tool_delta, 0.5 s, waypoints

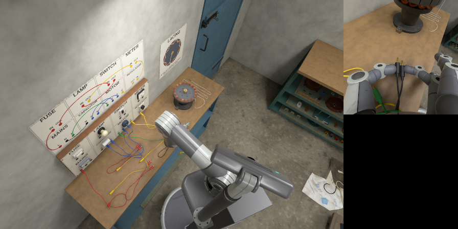R 144 1515 846, 16 63 76, 99 -11 -12, 17, tips 0 -23 158, 30 95 176, 0 17 161, -30 95 176. Base. Camera 2381, 6 85 53, 100 -7 0

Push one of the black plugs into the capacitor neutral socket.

R659512500516528492485t500517491i500500500m500475485r500500500 B500500500
